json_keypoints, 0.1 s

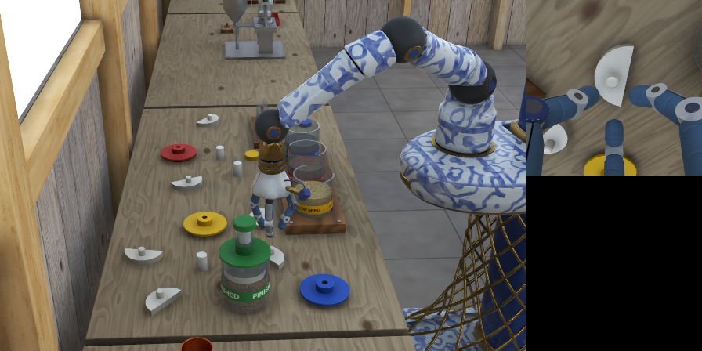R 592 128 873, -1 0 -100, 99 15 -1, 32, tips 0 -24 147, 21 12 147, -21 12 147. Base. Camera 932 1483 1749, -20 -86 -47, -97 23 0
{"arm": {"points": [592.6, 128.0, 993.2, 566.4, 123.8, 873.4, 617.3, 131.7, 873.0], "thumb": [0.0, -23.9, 146.5], "index": [20.5, 11.9, 146.8], "middle": [-20.5, 11.8, 146.8]}, "base": [0.0, 0.0, 0.000]}

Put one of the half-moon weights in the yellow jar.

{"arm": {"points": [593.5, 129.0, 989.3, 567.9, 125.1, 869.3, 618.8, 133.2, 869.3], "index": [20.7, 11.9, 147.0], "middle": [-20.7, 11.8, 147.0]}}
